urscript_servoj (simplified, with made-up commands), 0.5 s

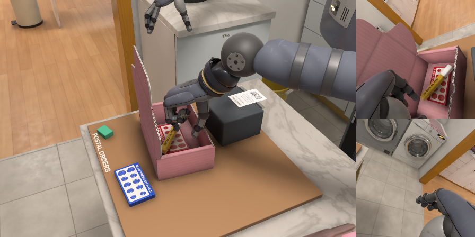R joints 81 27 -69 100 -130 93 -116, 591 -70 148, 0 0 -100, 100 0 0, 96, tips 15 -12 123, 21 106 124, 4 106 125, -13 107 122, -28 104 102. L joints 99 69 -99 101 87 -52 -2, 572 339 105, 6 11 -99, -84 54 0, 16, tips 15 -26 124, 15 -69 125, 7 -43 72, -10 -41 62, -22 -40 56. Torso joints 628. Base. Camera 607 882 574, -3 -78 -63, -100 5 -2
right: servoj([1.4116, 0.4699, -1.1966, 1.7431, -2.2687, 1.6313, -2.0286])
right: rq_move(0)
right: set_thumb([0.015, -0.012, 0.123])
right: set_index([0.021, 0.106, 0.124])
right: set_middle([0.004, 0.106, 0.125])
right: set_ring([-0.013, 0.107, 0.122])
right: set_little([-0.028, 0.104, 0.102])
left: servoj([1.7324, 1.2122, -1.7317, 1.7558, 1.5176, -0.9079, -0.0322])
left: rq_move(214)
left: set_thumb([0.015, -0.026, 0.124])
left: set_index([0.015, -0.069, 0.125])
left: set_middle([0.007, -0.043, 0.072])
left: set_ring([-0.010, -0.041, 0.062])
left: set_little([-0.022, -0.040, 0.056])
set_torso([0.628])
set_base([0.000, 0.000, 0.0000])

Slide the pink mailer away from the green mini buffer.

right: servoj([1.4107, 0.4700, -1.1974, 1.7432, -2.2698, 1.6305, -2.0284])
left: servoj([1.7276, 1.1747, -1.7025, 1.5381, 1.8619, -1.0819, -0.6672])
left: rq_move(212)
left: set_thumb([0.016, -0.025, 0.124])
left: set_middle([0.006, -0.043, 0.074])
left: set_ring([-0.010, -0.041, 0.065])
left: set_little([-0.021, -0.040, 0.059])
set_base([0.000, 0.000, -0.0001])
